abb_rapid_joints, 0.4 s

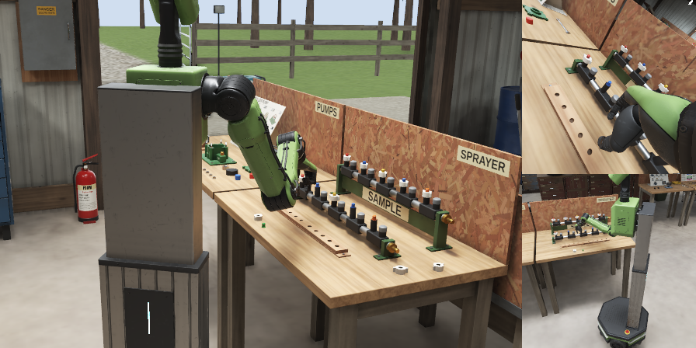R joints 17 19 100 -85 31, 556 -314 120, 0 0 -100, 86 -51 0, 22, tips 15 21 124, 15 74 125, 6 43 74, -10 40 66. Torso joints 810. Base. Camera -1493 -506 743, 95 16 -27, 17 -99 2
MoveAbsJ [17.0,18.8,99.7,-84.7,30.6], vmax, fine, tool0;
g_MoveTo 22.4;
Set_thumb [15.5,21.1,124.3];
Set_index [15.2,73.6,125.1];
Set_middle [6.4,43.4,73.7];
Set_ring [-9.9,40.1,65.6];
Set_torso [810.2];
Set_base [0.0,0.0,0.0];

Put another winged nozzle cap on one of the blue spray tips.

MoveAbsJ [13.7,9.3,101.6,-79.5,15.5], vmax, fine, tool0;
g_MoveTo 24.5;
Set_thumb [15.4,19.3,124.3];
Set_index [15.2,74.5,124.9];
Set_middle [6.4,43.4,74.7];
Set_ring [-9.9,40.1,66.6];
